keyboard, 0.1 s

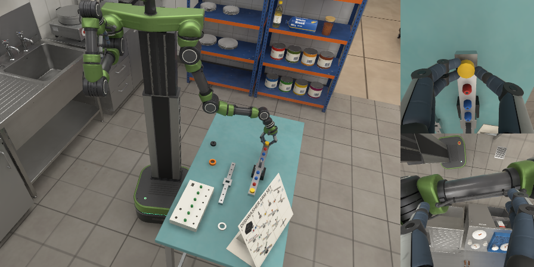R -466 792 1486, 0 100 0, -9 0 -100, 126, tips 0 -75 146, 12 74 147, -12 74 147. L 501 1500 1556, -1 100 0, 89 1 -46, 21, tips 0 19 144, 12 -19 146, -12 -19 146. Base. Camera 2451, 2 68 74, 100 -3 0

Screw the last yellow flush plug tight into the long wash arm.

L> e12 x15 thumb 0 -2 -1 index 0 2 -1 middle 0 3 -1
